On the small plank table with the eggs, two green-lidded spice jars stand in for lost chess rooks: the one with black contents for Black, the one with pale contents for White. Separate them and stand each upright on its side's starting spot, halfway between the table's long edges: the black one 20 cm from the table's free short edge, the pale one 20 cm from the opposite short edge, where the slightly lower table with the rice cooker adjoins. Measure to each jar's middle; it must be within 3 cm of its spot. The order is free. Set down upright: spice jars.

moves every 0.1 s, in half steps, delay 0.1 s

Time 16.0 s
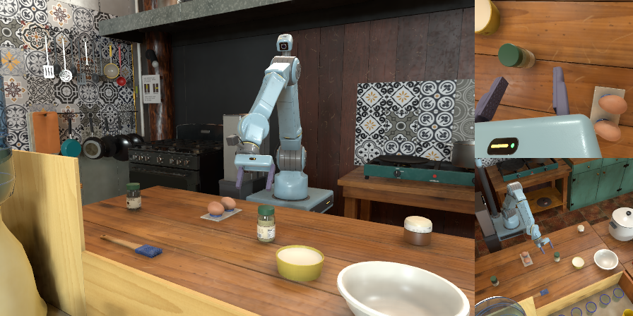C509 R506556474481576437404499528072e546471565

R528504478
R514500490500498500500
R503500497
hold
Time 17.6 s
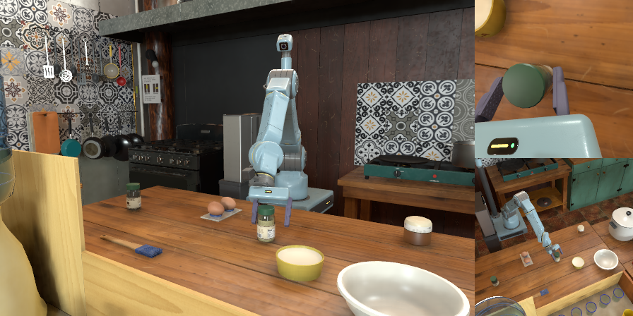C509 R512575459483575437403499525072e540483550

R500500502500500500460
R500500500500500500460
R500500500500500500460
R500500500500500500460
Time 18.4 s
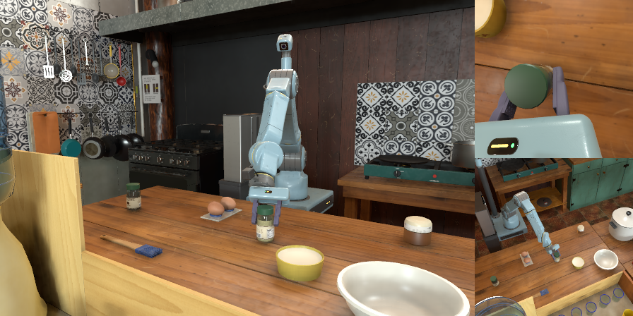C509 R513575459483575437403499525045e540483550

R502476500
R507458496
R514444490
R525444483
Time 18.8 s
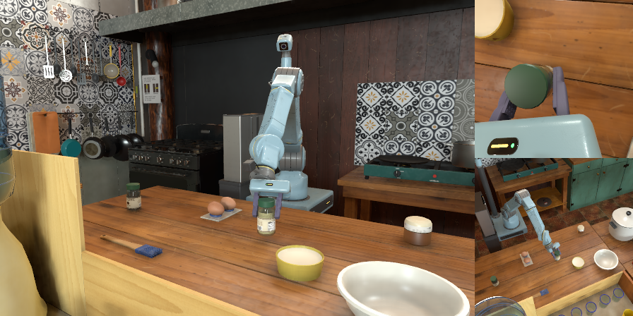C509 R514567458483575437403499525045e548481551

R530448480
R528466480
R517482487
R509492494
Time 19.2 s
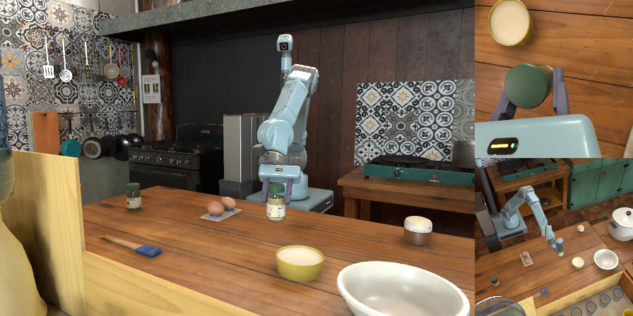C509 R520559454483575437403499525045e558480550

hold
hold
R500500500
R502500500
R511500493
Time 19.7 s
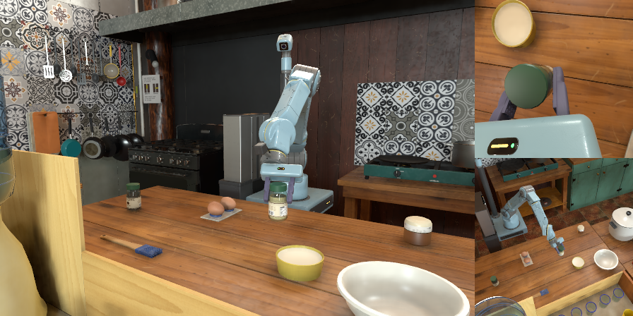C509 R520558454483575437403499525045e559480550

R521500484500498500500
R540502471500494500500
R556502459500488500500e516516481
R572504451500484500500
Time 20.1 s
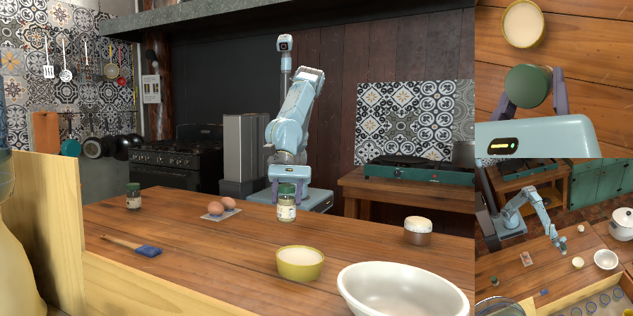C509 R528559448486576436402499521045e562483547

R581502444500482500500
R588508440500482500500
R587510438500482498500
R584516439500480498500
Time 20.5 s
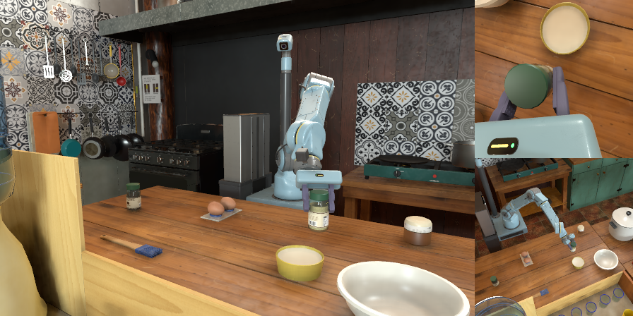C509 R547561435495576435400499507045e569491540

R582524442498480500500
R570536451498484500500
R557544463500490498500
R533544477500494498500
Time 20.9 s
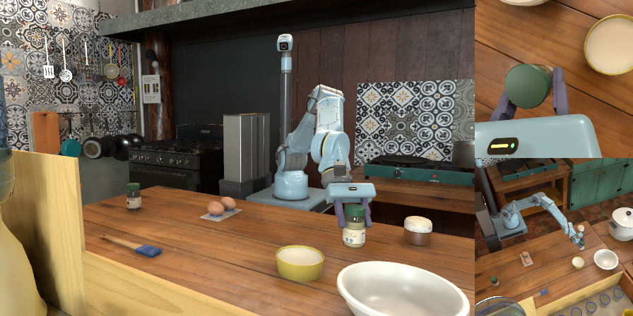C509 R562568424502576435400499496045e574502533

R514540490
R500528500
R498522500
R500512500
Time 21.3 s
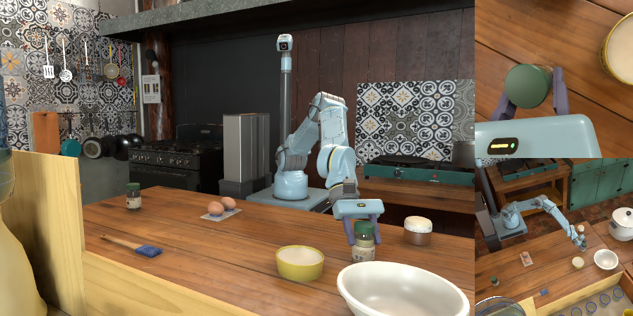C509 R564575423503575434400500495045e573505531

hold
hold
R498508500502500501527
hold
hold
